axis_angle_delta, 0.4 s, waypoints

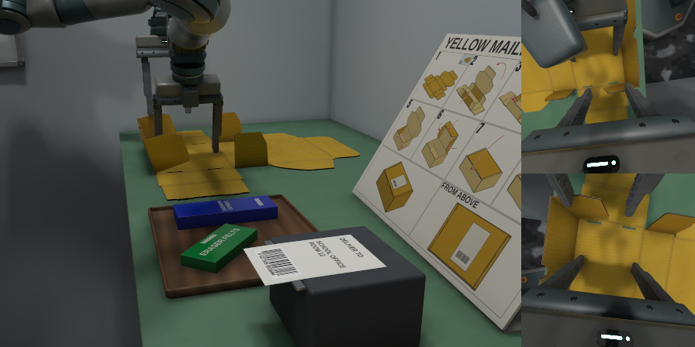R 587 251 18, 9 29 -95, 95 -30 0, 110. L 588 348 91, -4 -10 -99, -96 29 1, 75. Base. Camera 118 -777 290, 52 81 -29, 84 -54 -1

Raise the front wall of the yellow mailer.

right position: -1.6 0.5 4.8; rotation: 0.09 -0.07 0.99 0.6; gripper: 5.8
left position: 2.2 -0.5 -1.4; rotation: -0.36 -0.93 -0.02 1.8; gripper: 7.1
base: 0.0 0.0 0.0
